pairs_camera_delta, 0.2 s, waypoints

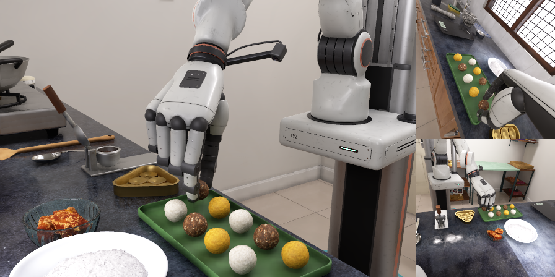R -13 73 708, -1 96 27, -36 25 -90, 14, tips 21 42 176, 21 93 178, 9 62 102, -14 57 91, -30 56 82. Camera 309, 0 -96 -28

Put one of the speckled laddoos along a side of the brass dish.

position x=-19 y=-33 z=+6 rotation rx=+0.1 ry=+0.0 rz=-0.1 grip=-14 thumb thumb_x=+0 thumb_y=+5 thumb_z=-1 index index_x=+1 index_y=-5 index_z=-1 middle middle_x=+0 middle_y=+0 middle_z=-5 ring ring_x=+0 ring_y=+0 ring_z=-4 little little_x=+0 little_y=+1 little_z=-3
